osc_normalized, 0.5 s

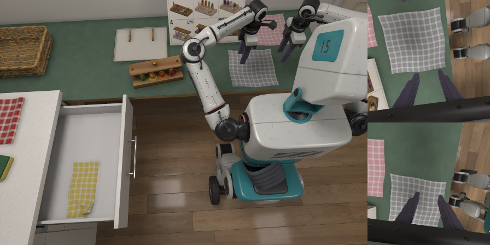R 451 -97 153, 0 1 -100, -100 2 0, 50. L 453 98 153, 0 -1 -100, -100 1 0, 51. Base. Camera -257 404 1002, 40 0 -92, -5 -100 -2

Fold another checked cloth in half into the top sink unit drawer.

[0.208, -0.044, -0.407, -0.004, -0.004, -0.020, 0.21, 0.223, 0.029, -0.404, 0.007, -0.014, -0.024, 0.20, 0.000, 0.000, 0.000]
